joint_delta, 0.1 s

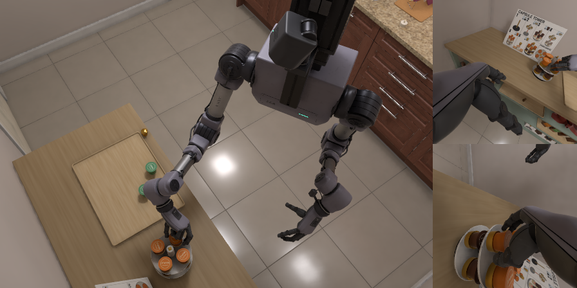R joints 17 8 93 50 -81 -105, 570 -206 127, 58 8 -81, -13 99 0, 56, tips 15 11 124, 24 82 125, 5 82 125, -11 40 62, -27 37 56. L joints -17 -3 140 26 -86 37, 357 142 208, -2 -72 -69, -95 -20 23, 96, tips 15 12 123, 26 -105 124, 5 -106 125, -16 -106 122, -40 -102 103. Torso joints 713. Base. Camera 913 94 1614, -46 -20 -87, -43 90 2

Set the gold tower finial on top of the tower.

R499502508501496506499t500500500i500500500m500500500r500500503l500500503 L500500500500501500500 B500500500
